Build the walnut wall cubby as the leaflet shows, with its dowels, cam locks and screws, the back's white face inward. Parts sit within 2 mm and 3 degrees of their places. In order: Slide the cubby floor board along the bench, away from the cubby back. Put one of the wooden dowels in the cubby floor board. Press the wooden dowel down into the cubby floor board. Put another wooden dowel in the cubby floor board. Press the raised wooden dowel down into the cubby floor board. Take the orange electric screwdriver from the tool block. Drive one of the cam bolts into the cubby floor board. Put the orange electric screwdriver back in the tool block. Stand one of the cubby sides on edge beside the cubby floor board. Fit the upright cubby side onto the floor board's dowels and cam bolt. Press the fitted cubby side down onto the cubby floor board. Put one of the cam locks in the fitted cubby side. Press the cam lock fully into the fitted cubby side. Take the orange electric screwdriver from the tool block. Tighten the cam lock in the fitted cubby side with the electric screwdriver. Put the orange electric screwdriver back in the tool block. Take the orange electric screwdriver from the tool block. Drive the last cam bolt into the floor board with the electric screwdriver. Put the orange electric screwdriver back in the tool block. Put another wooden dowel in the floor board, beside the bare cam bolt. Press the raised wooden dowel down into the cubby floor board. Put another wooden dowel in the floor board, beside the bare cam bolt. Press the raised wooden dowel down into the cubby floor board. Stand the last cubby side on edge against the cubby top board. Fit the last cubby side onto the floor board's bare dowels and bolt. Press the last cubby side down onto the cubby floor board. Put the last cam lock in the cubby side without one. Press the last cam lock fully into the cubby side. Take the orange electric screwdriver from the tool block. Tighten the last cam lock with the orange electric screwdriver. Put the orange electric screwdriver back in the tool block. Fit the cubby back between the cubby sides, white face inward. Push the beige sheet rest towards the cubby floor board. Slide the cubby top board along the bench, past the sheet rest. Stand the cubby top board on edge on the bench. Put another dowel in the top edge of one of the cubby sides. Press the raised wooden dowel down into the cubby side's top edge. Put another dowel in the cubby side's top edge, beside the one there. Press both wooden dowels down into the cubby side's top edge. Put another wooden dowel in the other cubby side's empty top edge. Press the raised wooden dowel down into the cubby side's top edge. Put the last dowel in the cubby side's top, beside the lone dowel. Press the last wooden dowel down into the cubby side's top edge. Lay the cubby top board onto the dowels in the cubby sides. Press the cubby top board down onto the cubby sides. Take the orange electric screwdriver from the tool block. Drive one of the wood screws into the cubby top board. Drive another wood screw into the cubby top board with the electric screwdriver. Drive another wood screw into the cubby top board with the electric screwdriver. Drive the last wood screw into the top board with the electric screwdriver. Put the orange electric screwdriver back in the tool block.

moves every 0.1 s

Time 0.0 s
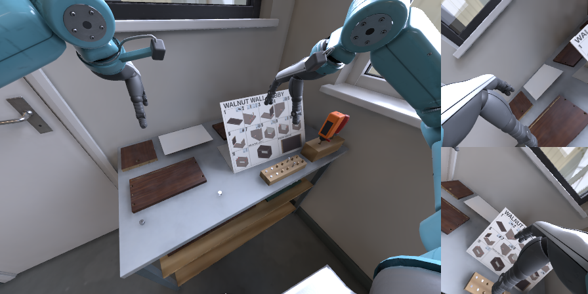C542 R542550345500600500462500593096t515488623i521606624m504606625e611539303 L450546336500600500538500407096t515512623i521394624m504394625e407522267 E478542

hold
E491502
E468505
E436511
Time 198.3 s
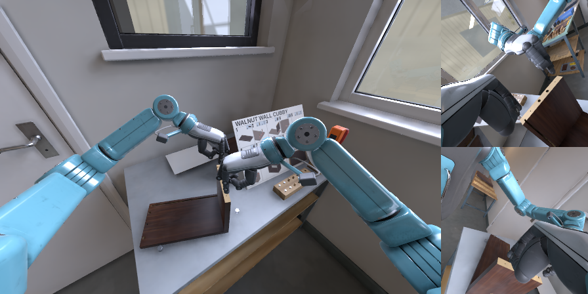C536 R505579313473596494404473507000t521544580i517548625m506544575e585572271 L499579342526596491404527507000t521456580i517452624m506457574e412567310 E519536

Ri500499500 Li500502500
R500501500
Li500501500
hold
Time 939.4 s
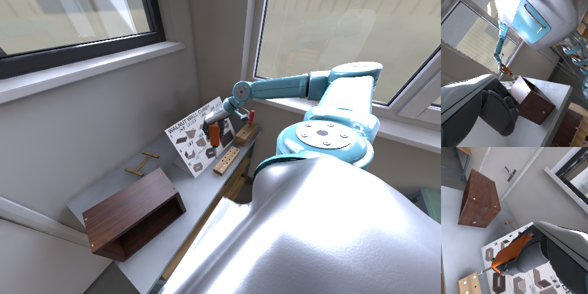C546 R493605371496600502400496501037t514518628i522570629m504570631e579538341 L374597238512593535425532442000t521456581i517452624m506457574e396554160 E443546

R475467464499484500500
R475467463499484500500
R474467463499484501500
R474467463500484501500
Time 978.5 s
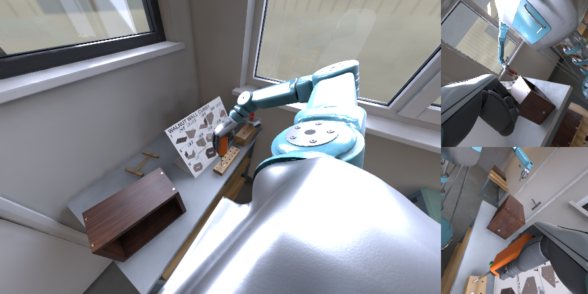C546 R500618367486599494413485453038t512512628i523565629m503564635e573540345 L374597238512593535425532441000t521456581i517452624m506457574e396554160 E443546

R500484500e506500496 Le500499500
R500486500
R499490500
hold
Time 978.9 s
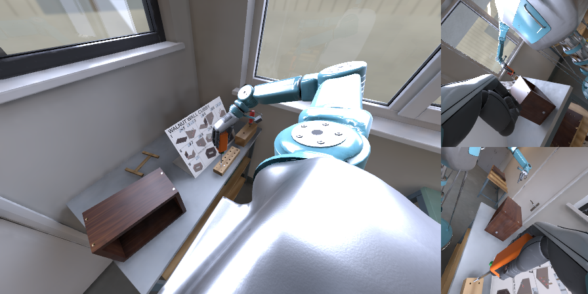C546 R499613368486599494413485453038t512512628i523565629m503564635e575540344 L374597238512593535425532441000t521456581i517452624m506457574e396554160 E443546

hold
hold
hold
E508503
E531509
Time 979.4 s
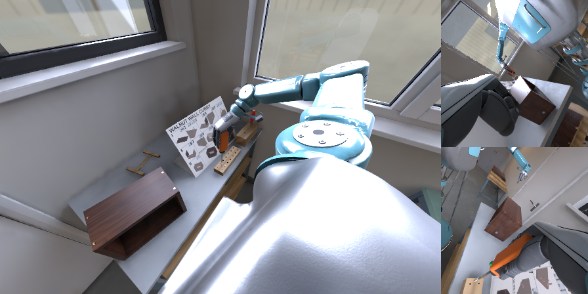C546 R502612368486599494412485455038t512512628i523565629m503564635e577539343 L374597240513593535424532443000t521456581i517452624m506457574e395554162 E444546

E560517
E581523
E582524
E561518
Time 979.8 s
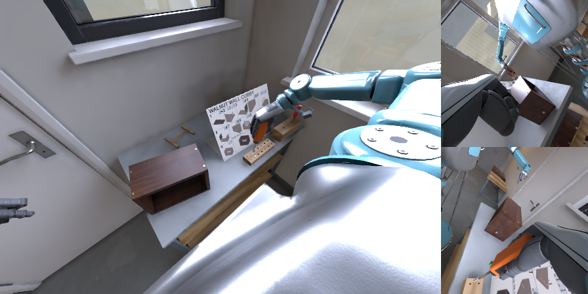C551 R539611363485599498403485481038t512512628i523565629m503564635e605538318 L381596276522593530412532466000t521456581i517452624m506457574e380552194 E460550

hold
hold
hold
hold
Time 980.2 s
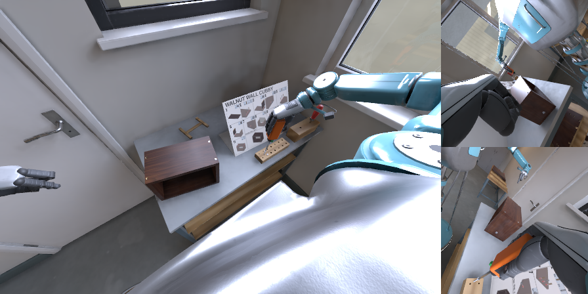C553 R555610358485599500401485492038t512512628i523565629m503564635e614537306 L387595290525593527408532476000t521456581i517452624m506457574e376552209 E466552

hold
hold
R493492497
R484484493500499500500
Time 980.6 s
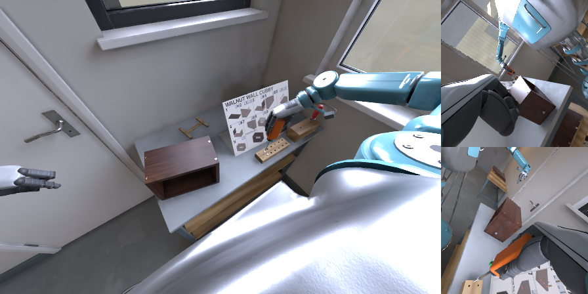C553 R553608357485599500401485492038t512512628i523565629m503564635e614537305 L387595290525593527408532476000t521456581i517452624m506457574e376552209 E466552

R474475489
R466468487500498500500
R461464485500497500500
R460463484500497500500
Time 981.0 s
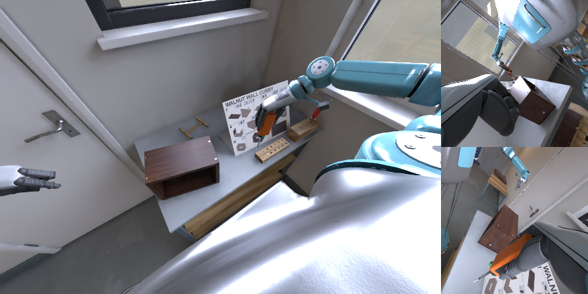C553 R538595351486599500402486489038t512512628i523565629m503564635e615536305 L387595290525593527408532476000t521456581i517452624m506457574e376552209 E466552

R460463484500498500500
R460463484499498500500
R460463484499497500500
R460464484
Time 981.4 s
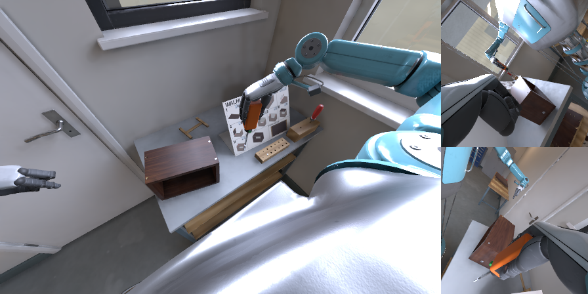C553 R522580344486599499402486485038t512512628i523565629m503564635e611537311 L387595290525593527408532476000t521456581i517452624m506457574e376552209 E466552

R459465484500498500500
R457469483500498500500
R453477481500498501500
R450485480e468498530
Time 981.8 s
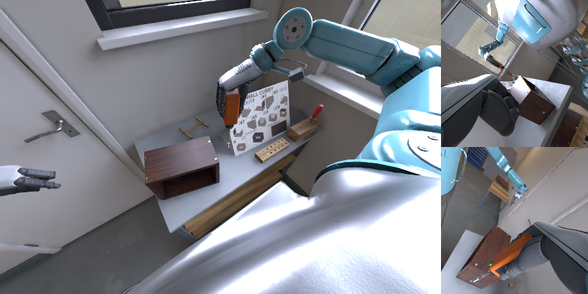C553 R503569337486599498402486483038t512512628i523565629m503564635e601538322 L387595290525593527408532476000t521456581i517452624m506457574e376552209 E466552

R448492480500499501500e462498530
R448497480500499500500e459500529
R448500479e454501527
R448500479e453498523
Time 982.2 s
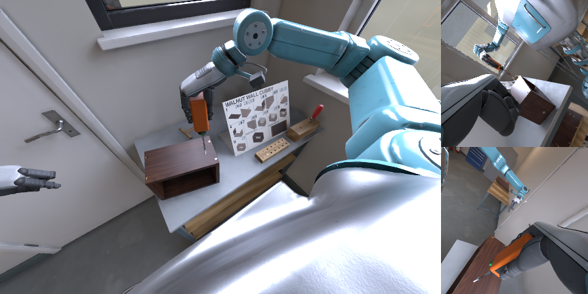C553 R481568328487599498403487482038t512512628i523565629m503564635e583538334 L387595290525593527408532476000t521456581i517452624m506457574e376552209 E466552

R448500479500499501500
R448500479
R448501479
R448500480e445496508
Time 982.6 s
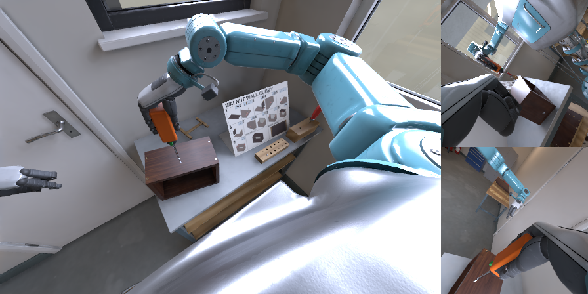C553 R459569319486599498403486481038t512512628i523565629m503564635e561538341 L387596290525593527408532476000t521456581i517452624m506457574e376552210 E466552

R448500480501499500500e446493504
R449501480
R451501481
R457503483500500501500
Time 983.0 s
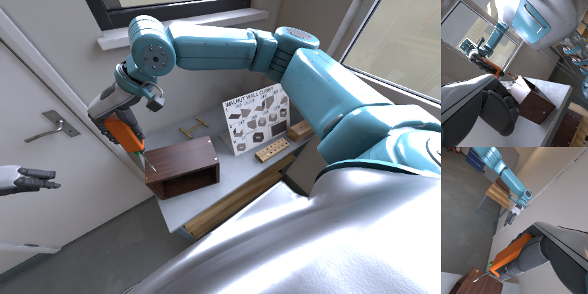C553 R438569310487599498403487480038t512512628i523565629m503564635e538535341 L387595290525593527408532476000t521456581i517452624m506457574e376552209 E466552

R470509489
R484516495
R494515499
R499510500
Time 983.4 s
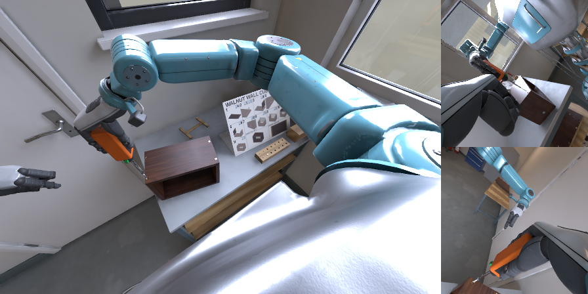C553 R431574308486599498403486480038t512512628i523565629m503564635e529538339 L387595290525593527408532476000t521456581i517452624m506457574e376552209 E466552

R500505501
hold
hold
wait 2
R500499500
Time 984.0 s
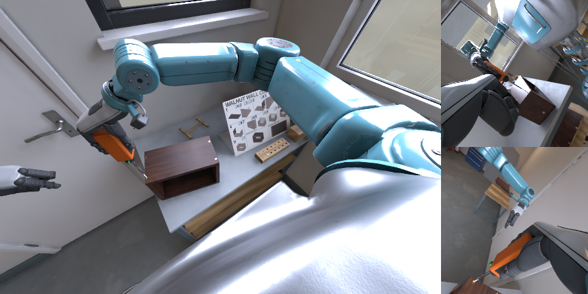C553 R431575308486599498403486480038t512512628i523565629m503564635e529539339 L387595290525593527408532476000t521456581i517452624m506457574e376552209 E466552

R499500501
R499501502
R500502501
R500502500
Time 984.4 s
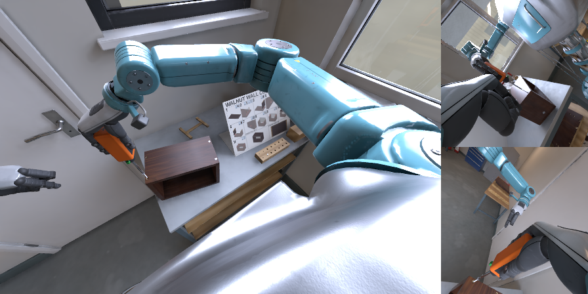C553 R431576309486599498403486480038t512512628i523565629m503564635e529539339 L387595290525593527408532476000t521456581i517452624m506457574e376552209 E466552

R500503500
R500503500
R500503500
hold
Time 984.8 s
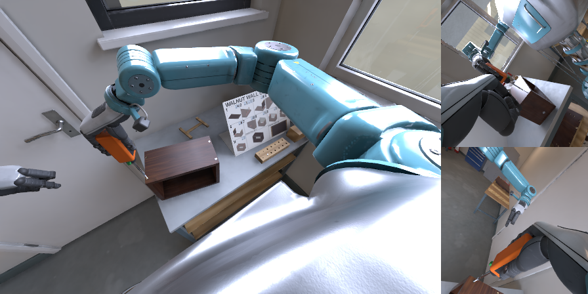C553 R431578309486599498403486480038t512512628i523565629m503564635e529540339 L387595290525593527408532476000t521456581i517452624m506457574e376552209 E466552

hold
hold
hold
hold
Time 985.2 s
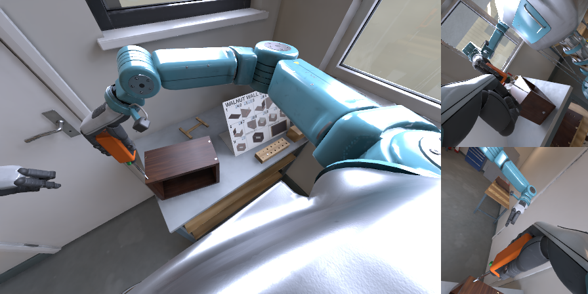C553 R431578309486599498403486480038t512512628i523565629m503564635e529540339 L387595290525593527408532476000t521456581i517452624m506457574e376552209 E466552

hold
R500502500
R501504500
R501505499
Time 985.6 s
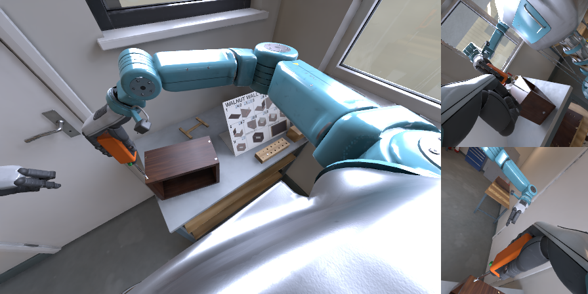C553 R431579309486599498403486480038t512512628i523565629m503564635e529541339 L387595290525593527408532476000t521456581i517452624m506457574e376552209 E466552

R500505499
R500505499
R500504500
hold
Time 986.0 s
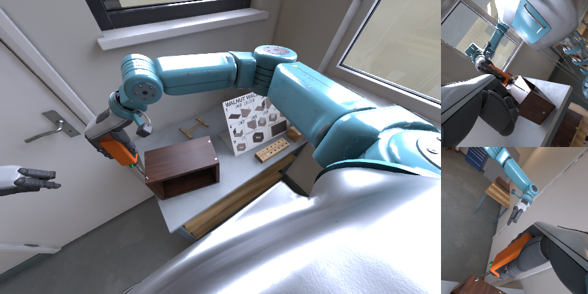C553 R431581308486599498403486480038t512512628i523565629m503564635e529542339 L387595290525593527408532476000t521456581i517452624m506457574e376552209 E466552

hold
hold
hold
hold
hold
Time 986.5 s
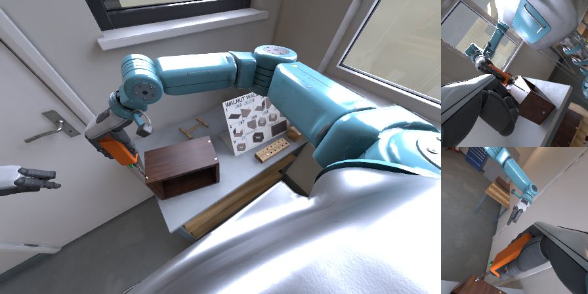C553 R431581308486599498403486480038t512512628i523565629m503564635e529542339 L387595290525593527408532476000t521456581i517452624m506457574e376552210 E466552

R500503500e500498500
R500505500
R501507500
R501510501
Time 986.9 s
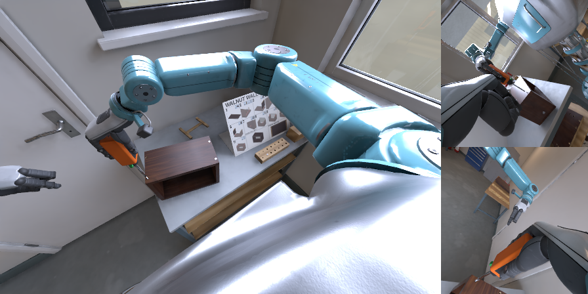C553 R431582308486599498403485479038t511512628i523565629m503564635e529542339 L387595290525593528408532476000t521456581i517452624m506457574e376552210 E466552

R500512501
R500514501500500499500
R500514501
hold
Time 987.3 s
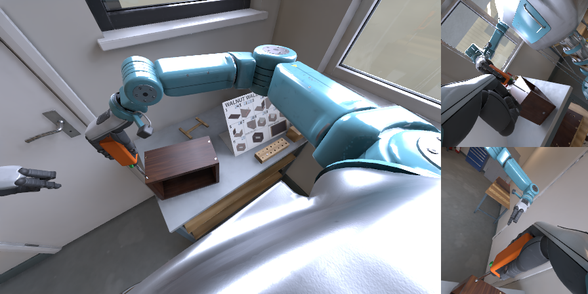C553 R431582308486599498403486479038t511512628i523565629m503564635e529542340 L387595290525593528408532476000t521456581i517452624m506457574e376552210 E466552

R500514502
R501514502
R501514502
hold
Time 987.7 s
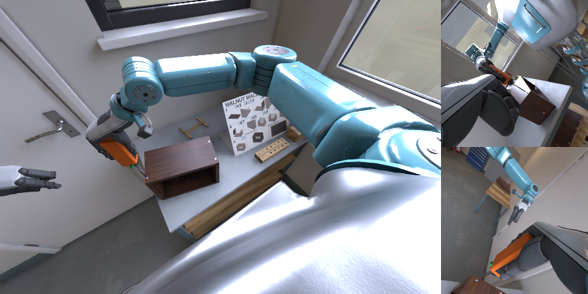C553 R431582308486599498403486479038t511512628i523565629m503564635e529542339 L387595290525593528408532477000t521456581i517452624m506457574e376552210 E466552

R500514502
hold
hold
R500514502
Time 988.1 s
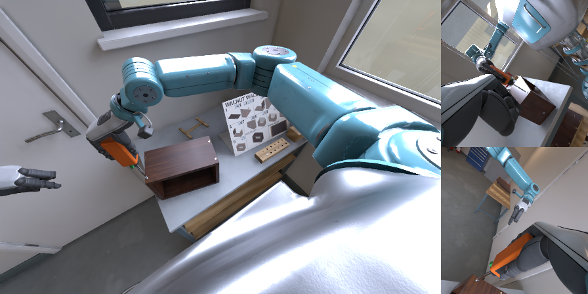C553 R431583308486599498403486479038t511512628i523565629m503564635e529542339 L387595290525593528408532477000t521456581i517452624m506457574e376552210 E466552

hold
hold
hold
R501513502
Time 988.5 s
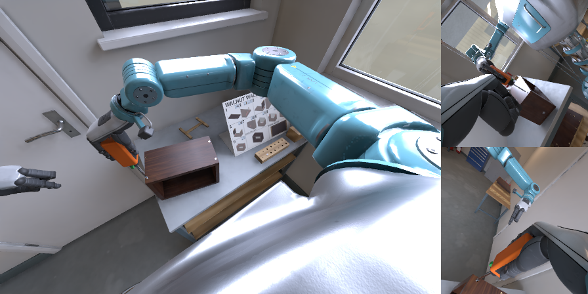C553 R431583308486599498403486479038t511512628i523565629m503564635e529543339 L387595290525593528408532477000t521456581i517452624m506457574e376552210 E466552

R501513502
hold
R500513502
R500513502
